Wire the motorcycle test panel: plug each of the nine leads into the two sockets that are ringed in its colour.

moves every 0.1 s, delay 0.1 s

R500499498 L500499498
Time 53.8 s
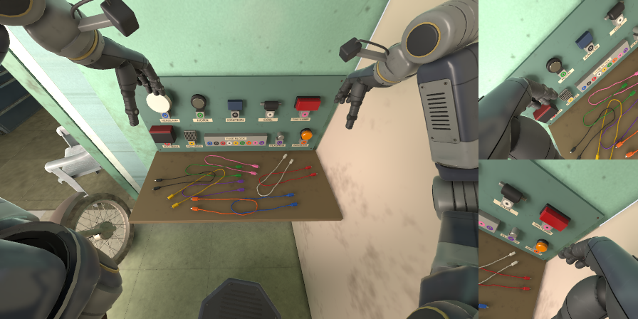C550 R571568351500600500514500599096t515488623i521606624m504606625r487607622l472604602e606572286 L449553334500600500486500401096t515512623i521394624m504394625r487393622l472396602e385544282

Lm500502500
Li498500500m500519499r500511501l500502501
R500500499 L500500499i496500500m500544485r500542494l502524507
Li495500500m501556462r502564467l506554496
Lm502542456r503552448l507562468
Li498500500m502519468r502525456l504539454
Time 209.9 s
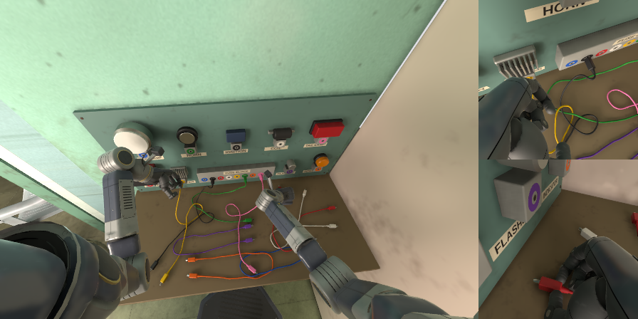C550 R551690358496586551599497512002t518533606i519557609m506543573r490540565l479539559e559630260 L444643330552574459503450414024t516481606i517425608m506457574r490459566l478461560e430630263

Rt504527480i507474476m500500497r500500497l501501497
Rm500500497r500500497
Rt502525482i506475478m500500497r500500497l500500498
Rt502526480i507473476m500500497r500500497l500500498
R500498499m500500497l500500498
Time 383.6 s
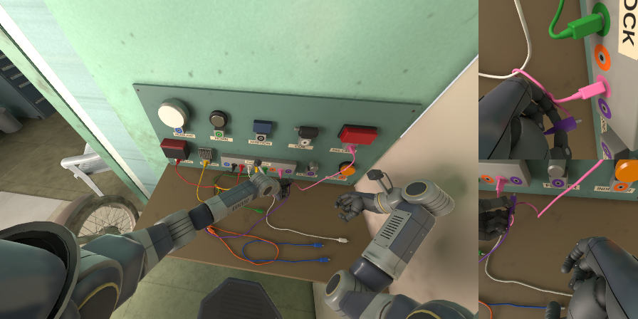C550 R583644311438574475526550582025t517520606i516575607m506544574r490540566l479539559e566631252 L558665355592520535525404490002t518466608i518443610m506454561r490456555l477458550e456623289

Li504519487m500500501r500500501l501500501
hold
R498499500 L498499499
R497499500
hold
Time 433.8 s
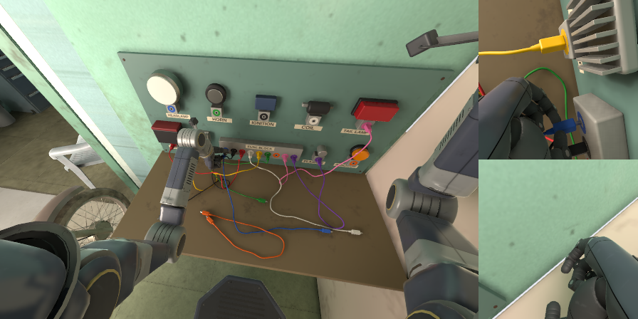C550 R614522342566557549522423560025t517520606i516575607m506544574r490540566l479539559e595585291 L485640374576551541557418496003t517467607i518444609m506454562r490456555l478458550e450626283

L499499502500499500500t503478486i505522484
Lt504475483i506525481
Lt504473481i506527478
L500499501500500500500t506470477i508530473
L500499503498498500500
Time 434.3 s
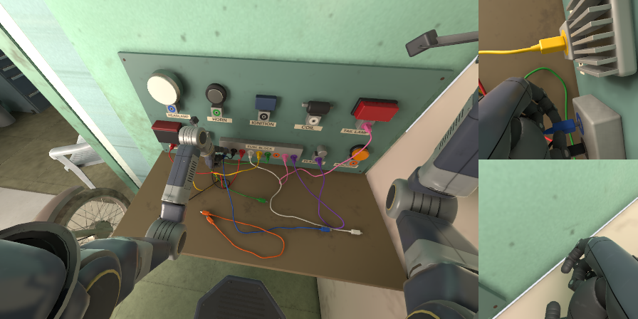C550 R614522342566557549522423560025t517520606i516575607m506544574r490540566l479539559e595585291 L485640375575552541558418498002t517466607i518443610m506455563r490456555l478458550e450626284

L501498505495496501500
L501498509494496501500i508530472
L501498512495497501500
L500499512
L499499510
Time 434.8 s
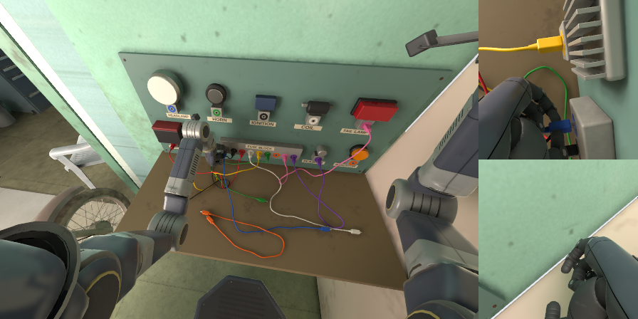C550 R614522342566557549522423560025t517520606i516575607m506544574r490540566l479539559e595586292 L486640377572556540559419508001t515464606i518441610m506455563r490456555l478458550e451623290

L498499507t508473480i509532471
hold
L497499501
L497500498
L498500498500499499500
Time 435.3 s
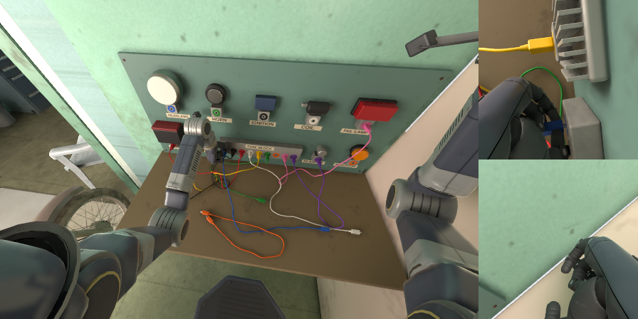C550 R614522342566557549522423560025t517520606i516575607m506544574r490540566l479539559e595586291 L486640379572557540559420508001t516464606i518441610m506455563r490456555l478458550e451622291

hold
hold
hold
hold
hold
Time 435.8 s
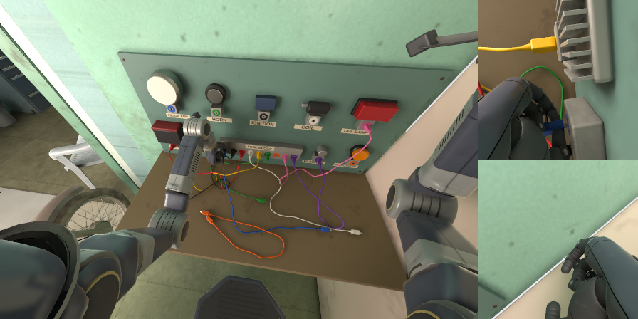C550 R614522342566557549522423560025t517520606i516575607m506544574r490540566l479539559e595585291 L486640378572556541558419509001t517464606i518441610m506455563r490456555l478458550e451622290

hold
L499500499
hold
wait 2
L499499499
hold
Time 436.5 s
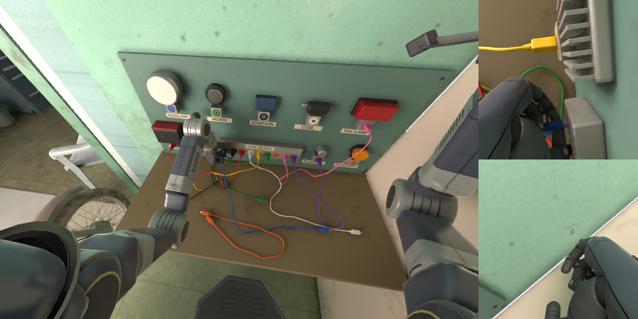C550 R614522342566557549522423560025t517520606i516575607m506544574r490540566l479539559e595585291 L486640378572556541558419509001t517464606i518441610m506455563r490456555l478458550e451622290

hold
hold
Lt505474482i508530473
Lt503486493i504518489
Lt500501500i500501500
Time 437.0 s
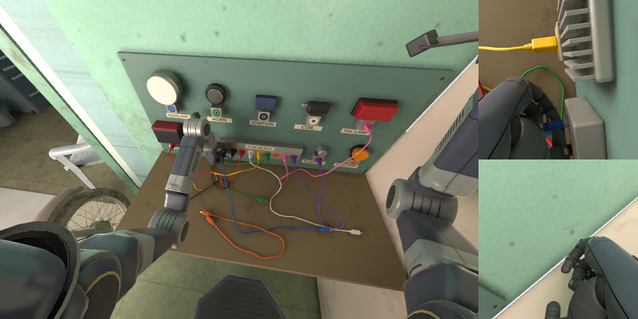C550 R614522342566557549522423560025t517520606i516575607m506544574r490540566l479539559e595585291 L486640378572556541558419509001t517464606i518442610m506455563r490456555l478458550e451622290

Lt500501500i500498500
Lt500502499i500496500
Lt500504500i499495500
L500500499t500508500i499491498m500501503r500502502l500501502
Lt500506500i499494498m500501506r500501504l501502505
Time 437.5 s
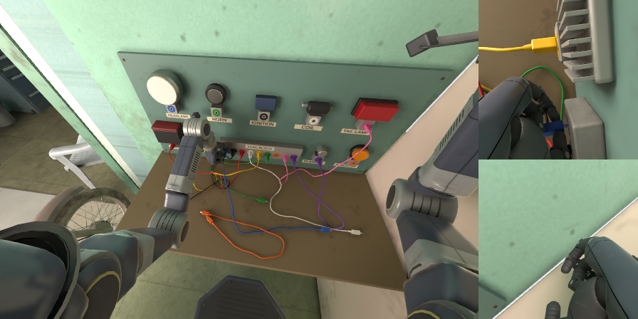C550 R614522342566557549522423560025t517520606i516575607m506544574r490540566l479539559e595585291 L486640378572556541558419509007t517468606i517438610m506455563r490456555l478458550e451622290

Lt501503500i500497498m500500507r500502507l500501504
Li500501499m500500506r500500505l501502504
Lm500500506r500501502l500501504
L499500500t500499500r500500502l500501504
L498500500501501500500
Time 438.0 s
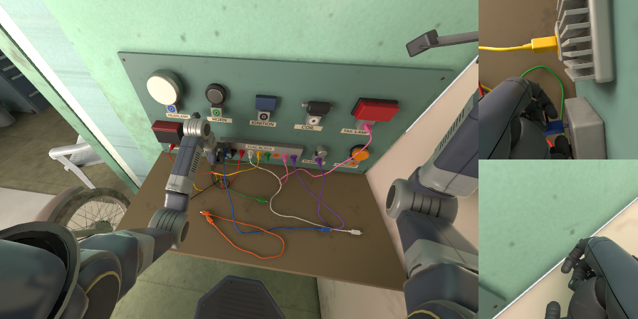C550 R614522342566557549522423560025t517520606i516575607m506544574r490540566l479539559e595585291 L486640378572556541558419509013t518473606i517434608m506456572r490459562l479461557e451622290

L497499499504503500500r500500502
L498500498507506499500r500500502l501500501
L499500497508507499500
L500499497508506499500r500501501
L500500497505504499500r500501501
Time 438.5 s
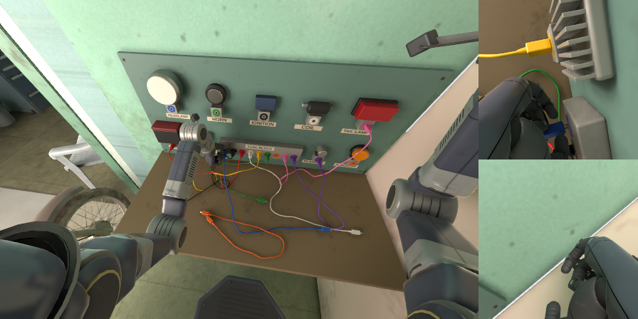C550 R614522342566557549522423560025t517520606i516575607m506544574r490540566l479539559e595585291 L486640378576552540558418496012t517472606i517434608m506456574r490459565l479461559e450624286

L500500498502502499500
hold
hold
Li500501500
L499500496t500498499i500502499
L499500493t500493498i501506497m500500498r500500498l500500498
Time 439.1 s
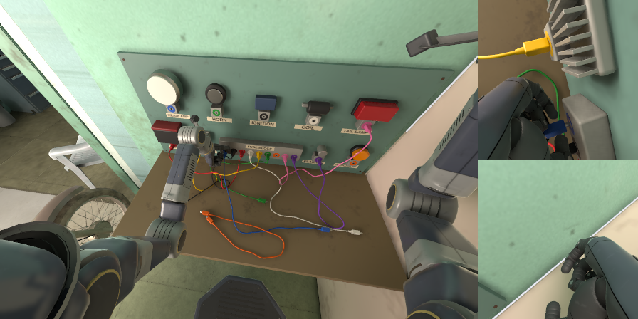C550 R614522342566557549522423560025t517520606i516575607m506544574r490540566l479539559e595585291 L486640377578549539557418492012t517472606i517434608m506456574r490460566l479461559e450625284

L499500489t500497499i500503499m499500500r499500500l500500499
L499500487t501494498i501506498m500500498r500500498l500500498
L499501489t500503502i499498502m500500502r500500502l500500501
L500500492
L500500495r500500502
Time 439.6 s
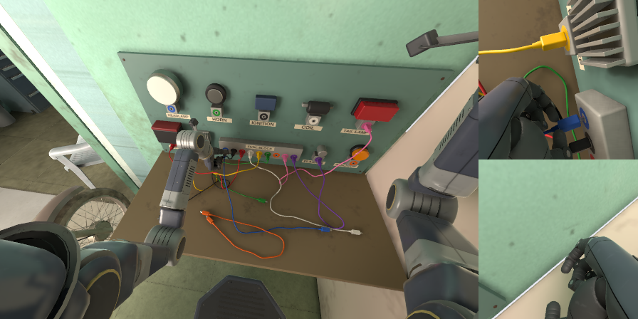C550 R614522342566557549522423560025t517520606i516575607m506544574r490540566l479539559e595585291 L485640372577549540557418492005t518467605i518438607m506457573r490460565l479461558e450627280

hold
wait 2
Lt500496500i500504500
Lt500495500i501505500
Li501505500
Li501505500
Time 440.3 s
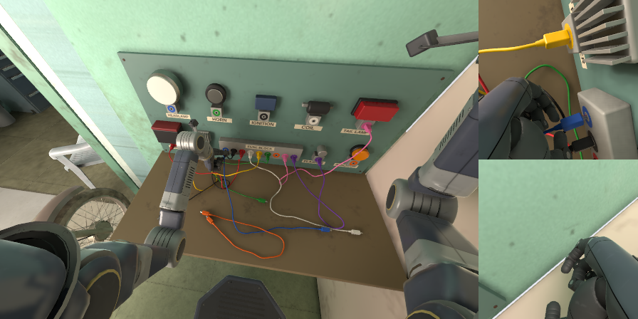C550 R614522342566557549522423560025t517520606i516575607m506544574r490540566l479539559e595585291 L486640371577550539557418492004t517467607i518439608m506456574r490460566l479461559e450628280

Lt500499500i500505500
Lt500499500i500505500
Lt500501500i500501500
Lt501492494i502509494m500500498r500500498l500500499
Lt502482488i504517487m500500497r500500497l501500497
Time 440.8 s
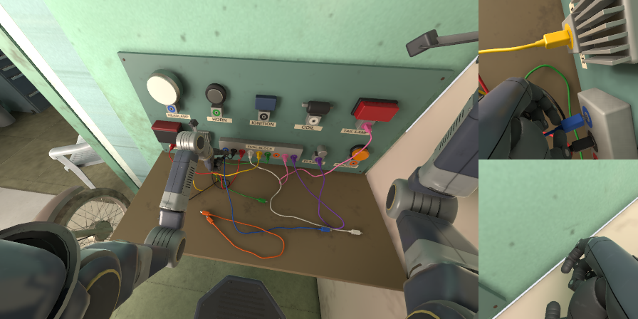C550 R614522342566557549522423560025t517520606i516575607m506544574r490540566l479539559e595585291 L486640371577549539557418492001t517466607i518444609m506456574r490460566l479461559e450628280

Lt504475482i506523481m500500497
Lt503478485i505520484m500500497r500500497
Lt502480488i504519487m500500497r500500497l501499497
Lt502485492i503515491m500500497
Lm500500497r500500497
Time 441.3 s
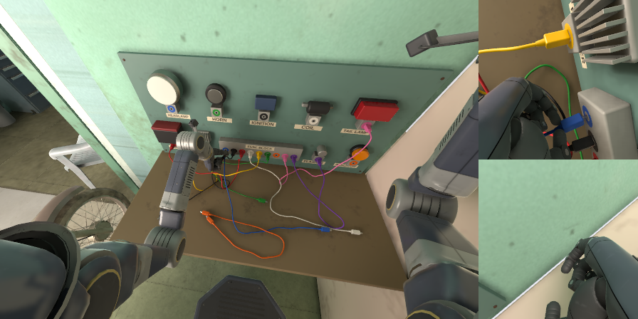C550 R614522342566557549522423560025t517520606i516575607m506544574r490540566l479539559e595585291 L486640371577549539557418492000t517465607i519444609m506456570r490460561l479460555e450628280

Lt502484490i503516489m500500497r500500497l500500498
Lt502480487i504519486m500500497l500500498
Lt503478485i505521483m500500497r500499497
Lt503475483i505524481m500500497l500499499
Lt503479486i505521484m500500497l500499499
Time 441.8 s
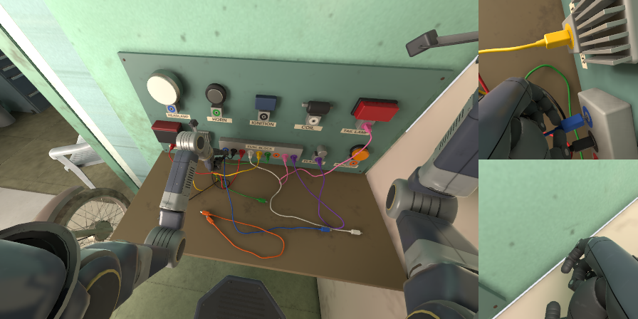C550 R614522342566557549522423560025t517520606i516575607m506544574r490540566l479539559e595585291 L486640371577549539557418492000t517465607i518444609m507456565r491459558l479460552e450628280

L499499501499499500500t503481487i505519486m500499498r499499499l500499499
L499497502497498501500t503478485i505521484l500499499
L499495504495496501500t504475482i506523481r499499499
L499495507493494501500t504473480i506525478r500498499
L500494510492493501500t505471477i507527475
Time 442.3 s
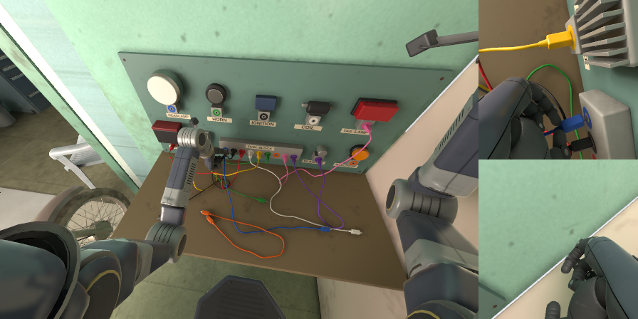C550 R614522342566557549522423560025t517520606i516575607m506544574r490540566l479539559e595585291 L485640372575553539558418499001t517465607i518444609m507455562r490458556l478458551e450627283

L501494512491493501500
L501495513493495501500t506471477
L500496513496496501500
L501498509t506478484i509532471
L501491510502499499500t502493501i507528475
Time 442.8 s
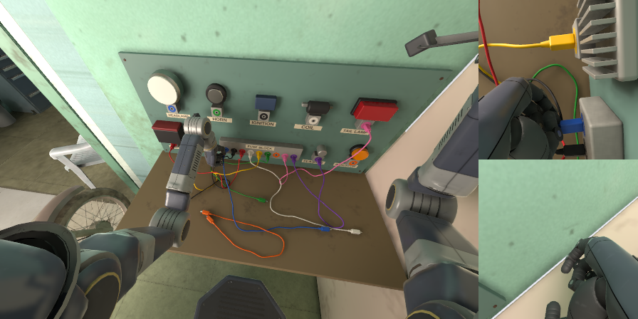C550 R614522343566557549522423560025t517520606i516575607m506544574r490540566l479539559e595585291 L486641374570561537559421518000t520441588i519449607m507455562r490457556l478458551e452622291

Lt501499508
Lt501498506i507527475
Lt501497503i508528473
L502492510t500498502i508528473l499500500
L502493509504501500500t498505506i505520482m500500502r500501502l500501501
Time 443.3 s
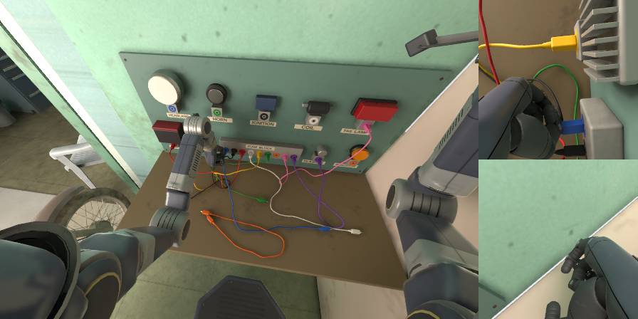C550 R614522343566557550522423560025t517520606i516575607m506544574r490540566l479539559e595585292 L486640374570560538558421518000t522437591i519447609m507455562r490457556l479458551e453621292

L502494509505502499500t495525514i500498495m500501507r500501503l500501503
L502494508506503499500t494536514i498481498m500501510r500503508l501502507
L501495506507504499500t494539513i498477498r500502505l501501505
L500499502507504499500t495535508i498480498m500500505r500501503
L500504496506504500500t498519503i499491500m500500503r500500502l500500502
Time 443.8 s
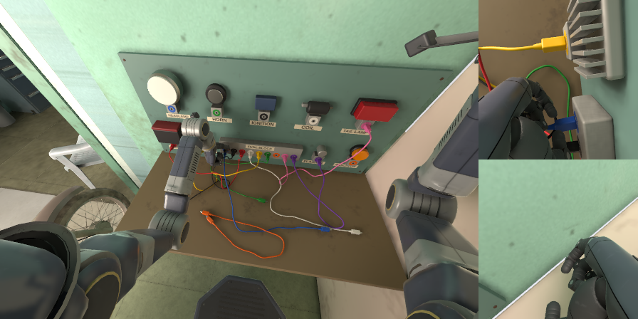C550 R614522343566557549522423560025t517520606i516575607m506544574r490540566l479539559e595586291 L486639376573556540558419509015t516473606i517428607m507456572r490460562l479460557e452622289

L498502494506504500500t501505500i500499500
L497501494505504499500t502498500i500503501r500500502l500500502
L498501495505504499500r500500502
L499503496505504499500r500500502
L499502497504503499500i500501500l500501501
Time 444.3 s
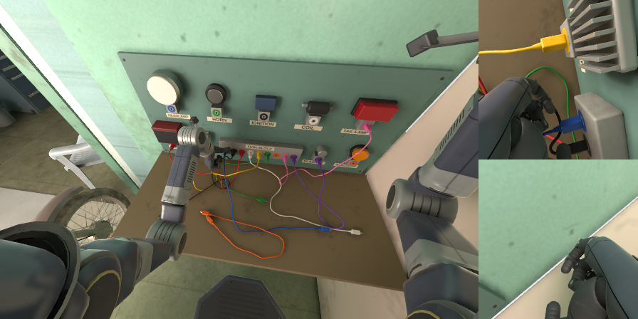C550 R614522342566557549522423560025t517520606i516575607m506544574r490540566l479539559e595585291 L485640373576551540557418496026t516482607i516425608m507456574r490460565l478460559e450626283

L499502497503502500500
L499500498502501500500
hold
hold
hold
L497497498
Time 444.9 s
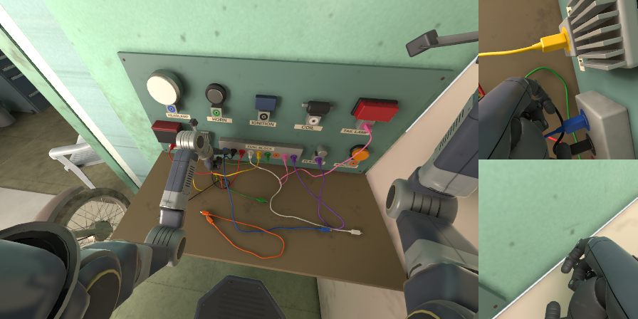C550 R614522342566557549522423560025t517520606i516575607m506544574r490540566l479539559e595585291 L485641373577550539557418491025t517481607i516425608m507456574r490460566l478461560e450627280

L495494497
L492488492500501500500
L490481487501503502500
L490474480502506504500
L493470473503509506500
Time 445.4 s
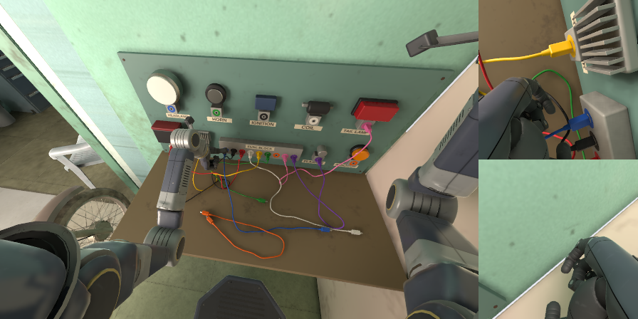C550 R614522342566557549522423560025t517520606i516575607m506544574r490540566l479539559e595585291 L482636369577550538558419490025t517481607i516425608m507456574r490460566l478461560e449628280

L501468467505512508500
L510469463507515510500
L519473461508516512500e498501499
L527477461509516513500e500500499
L532482463509516513500
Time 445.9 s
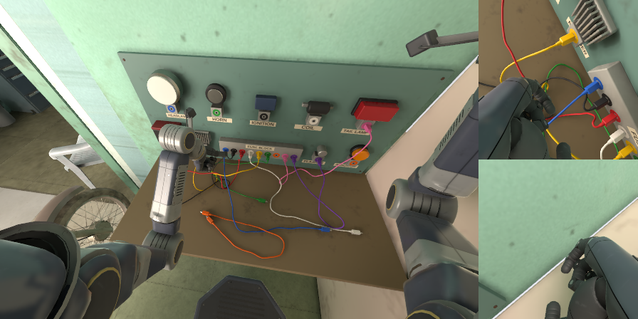C550 R614522342566557549522423560025t517520606i516575607m506544574r490540566l479539559e595585291 L485620352576560527565431468025t517481607i516425608m507456574r490460566l478461560e448628279

L537487463509516513500
L539493465509516513500
L540498467510517513500
L539504470510518513500
L536510475510519513500
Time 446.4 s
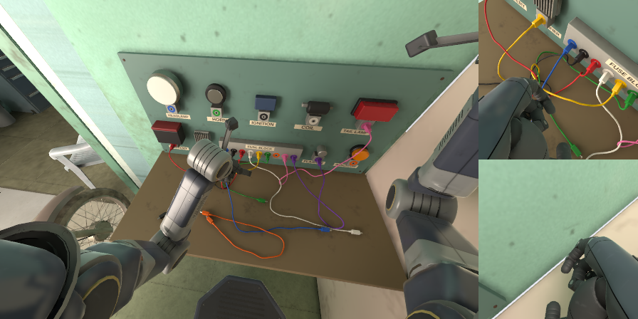C550 R614522342566557549522423560025t517520606i516575607m506544574r490540566l479539559e595586291 L504615332565574517566457438025t517481607i516425608m507456574r490460566l478461560e452628278

L530518482511520511500
L522524489510522509500
L512528496509524506500
L504531503509526503500
L499534508508526501500
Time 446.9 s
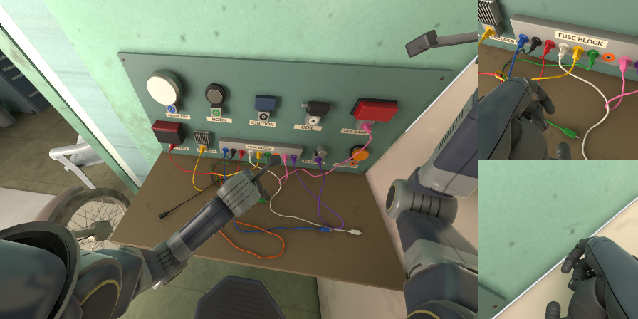C550 R614522342565557549522423560025t517520606i516575607m506544574r490540566l479539559e595586291 L518626324554583508541482410025t517481607i516425608m507456574r490460566l478461560e449632268

L496536511508527501500
L495537513508527500500
L496537514507526500500
L497534514507523500500
L498528511506519500500
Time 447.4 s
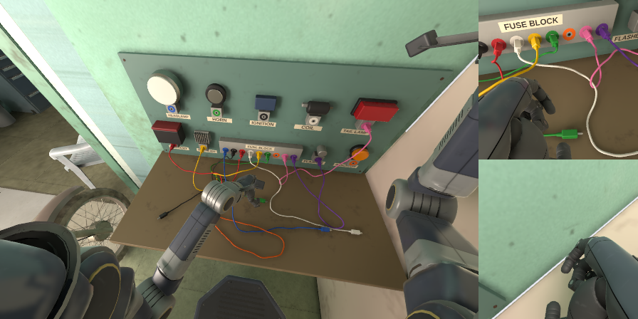C550 R614522342566557549522423560025t517520606i516575607m506544574r490540566l479539559e595586291 L518646329552585492492496400025t517481607i516425608m507456574r490460566l478461560e446634248

L499519507504514500500
L500511504503509500500
L500505502502504500500
hold
L499500499500500499500
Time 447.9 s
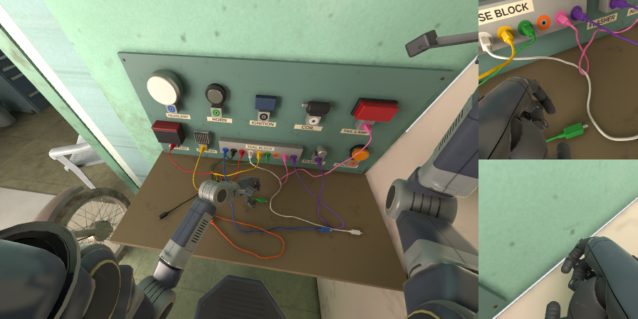C550 R614522342566557549522423560025t517520606i516575607m506544574r490540566l479539559e595586291 L518656333549586486468503405025t517481607i516425608m507456574r490460566l478461560e446634249

hold
hold
L502503499t500496500i500504500
L505508499500499500500i500505500
L507512499
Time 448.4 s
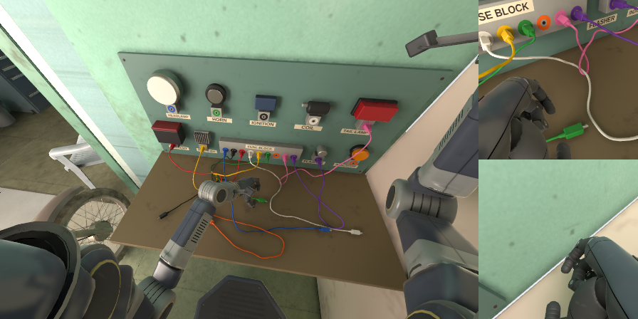C550 R614522342566557549522423560025t517520606i516575607m506544574r490540566l479539559e595586291 L519657333550585486468503405024t517480607i516426608m507456574r490460566l478461560e447634249

L507513499500499500500t500498500i500505500
L505512499i500505500
L502510499t501497500i501505500
L500507499t501497499i501505500
L500505499t501496499i501505500
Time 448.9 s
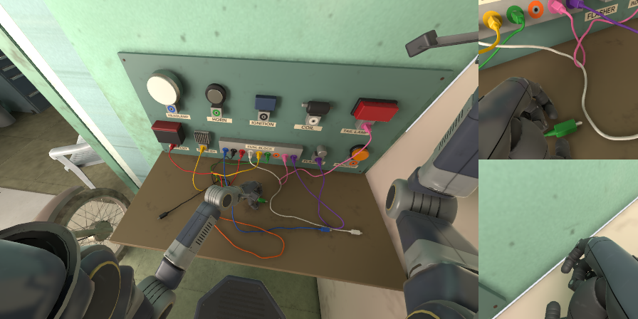C550 R614522342566557549522423560025t517520606i516575607m506544574r490540566l479539559e595586291 L522663333550586487470503405015t517476607i517434608m507456574r490460566l478461560e446634249

Lt500496500i500505500
Lt500497500i500505500
Lt499497500i500505500
Lt500496500i501505500
Lt500496500i501505500
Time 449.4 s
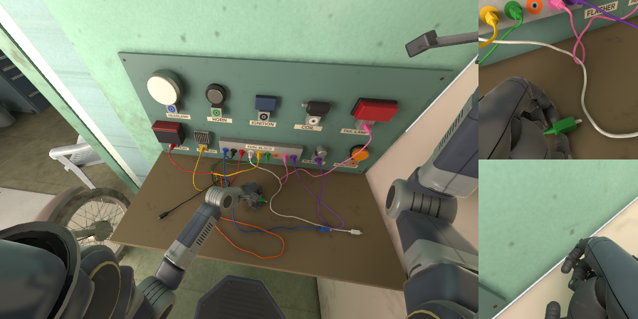C550 R614522342566557549522423560025t517520606i516575607m506544574r490540566l479539559e595586291 L522664333550586487470503405007t518471606i518441608m507456574r490460566l478461560e447634249

Lt500496500i501503500
Lt501489495i502511493m500500498r500500499l501500499
Lt502477487i504521484m500500497r500500497l501500497
Lt503473483i506525480m500500497
Lt502476485i505523482m500500497r500500497
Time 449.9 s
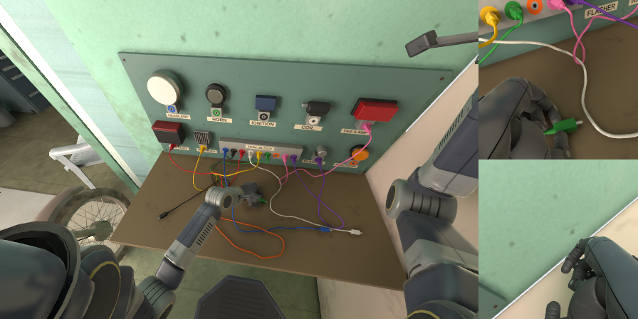C550 R614522342566557549522423560025t517520606i516575607m506544574r490540566l479539559e595586291 L522664333550586487470503405002t518467607i519444609m507456572r490460564l479461558e447634249

Lt503474482i506525479m500500497r500500497l501499497
Lt504471479i507527476m500500497
Lt504471477i507528474m500500497r500500497
L500499499m500500497r500500497l500500498
L499496499m500500497l500500498
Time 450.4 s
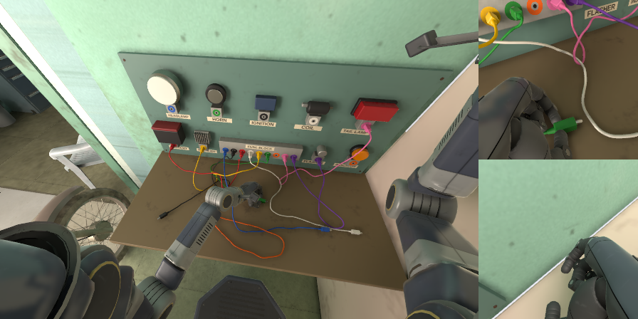C550 R614522342566557549522423560025t517520606i516575607m506544574r490540566l479539559e595586291 L522664333550586487470503405001t519466607i519443609m507456568r490460560l479460555e447634249

L499489499498500501500t503473480i507528476m500500497r500499497l500500498
L497482499496499502500t502477483i506525479m500500497l500499498
L495475497492499503500t501481487i505522484m500500497r500499497l500499498
L492469496486500504500t500485490i504519487m500500497l500499498e493497535
L489466496480499505500i504518488m500499498r499499498e492492550
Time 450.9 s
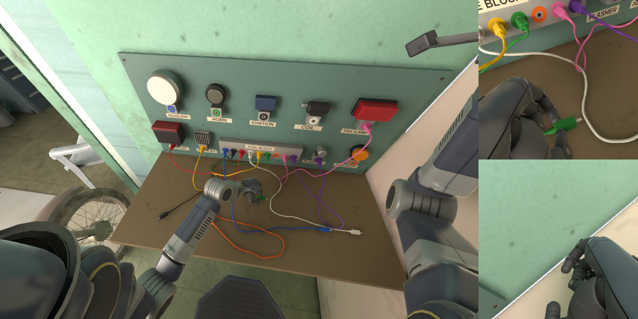C550 R614522342566557549522423560025t517520606i516575607m506544574r490540566l479539559e595586291 L520656332547586479471493405001t519466607i518443609m507456563r491459556l479459551e446634254

L487465497476498506500t501482488i505521485l500499499
L488463498475495505500t501479485i505523482m500499500r499498500l500499500
L489463500476491503500t502476483i506525480
L491463503480485500500t502473480i507527477
L492464506483481498500t503471478i507528474m500500501
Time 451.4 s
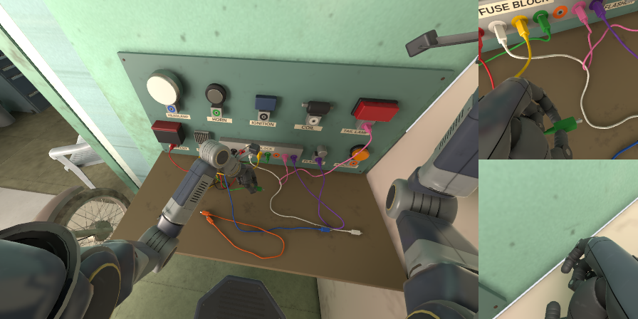C550 R614522342566557549522423560025t517520606i516575607m506544574r490540566l479539559e595585290 L514636330546574450483452414002t519466607i519443609m507455562r490457555l478458550e444628278

L493466509485478496500t503473479i507528475
L494467511486475496500t502476483i506525479m500499499r500499499
L494468513487474496500t501480487i505522484m500499498r500499498l500499499
L493469514488475495500t500485490i504519487
L491471515488475495500t500486491i504517489r500500499
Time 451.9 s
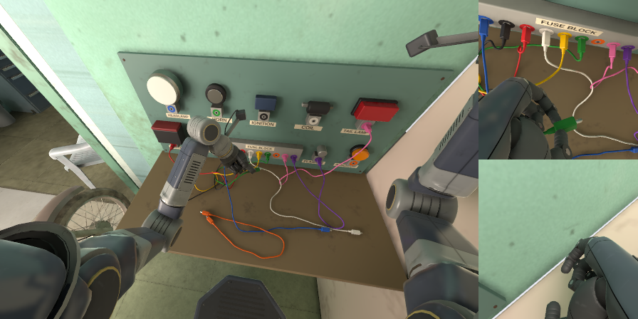C550 R614522342566557549522423560025t517520606i516575607m506544574r490540566l479539559e595585291 L512617337572557459514431429002t519466607i518443609m507454561r490456554l478457550e446623289

L489472515488474495500m500500501r500500501l500501501e501489515
L485474515487474495500e491488516
L481476514487474496500e482486516
L475478513489475496500e477486513
L469479511491475497500e474487509
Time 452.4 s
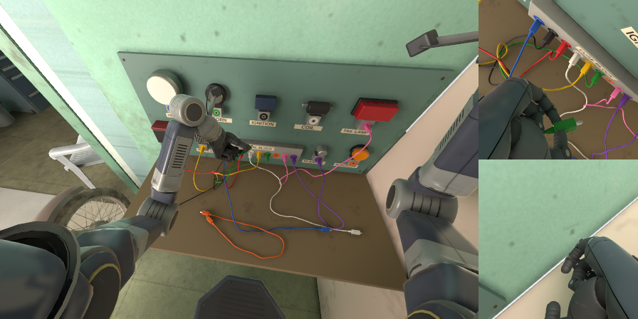C550 R614522342566557549522423560025t517520606i516575607m506544574r490540566l479539559e595585291 L505603346589544488536416459003t518466607i518443609m507454562r490456555l477458550e443617297

L463482510493475499500e469487507
L459484511496475501500e464485505
L460487515498476502500e463482504
L464489519500478503500e465478504
L474492521500481504500e474478506
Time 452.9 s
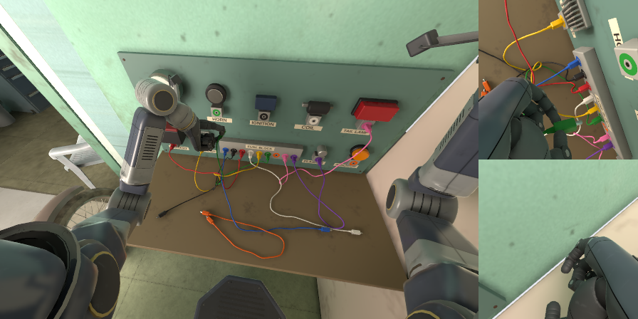C550 R614522342566557549522423560025t517520606i516575607m506544574r490540566l479539559e595585291 L485594355586544525548413486003t518466607i518443609m507454562r490456555l477458550e426609300

L484494521500486503500e488483508
L494497517500492502500e498490507
L499498511500496501500
L501499505
hold
